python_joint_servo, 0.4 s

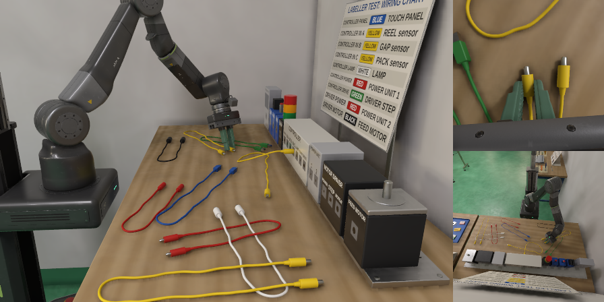R joints -38 46 88 -26 50 114, 545 210 866, 18 -29 -94, -85 -53 0, 13. Torso joints 432. Base. Camera 455 -1025 1242, 6 95 -30, 100 -7 -1
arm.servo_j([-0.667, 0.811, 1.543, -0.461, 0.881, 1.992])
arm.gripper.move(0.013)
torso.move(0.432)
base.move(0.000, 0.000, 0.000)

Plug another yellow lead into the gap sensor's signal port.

arm.servo_j([-0.671, 0.769, 1.521, -0.441, 0.916, 1.911])
arm.gripper.move(0.000)
